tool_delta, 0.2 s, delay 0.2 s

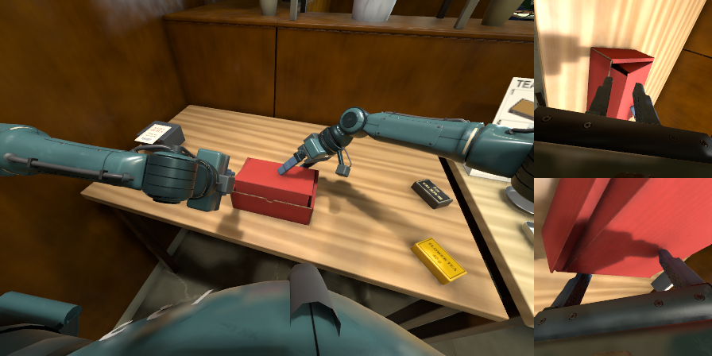R 79 408 439, -60 79 12, -68 -43 -60, 100. L -94 353 332, 18 74 65, 20 -67 71, 32. Base. Head 9 46. Camera 502, 0 71 70, 100 0 0

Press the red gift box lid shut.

R502498503502501498499 L616520521482500500500 B500500500
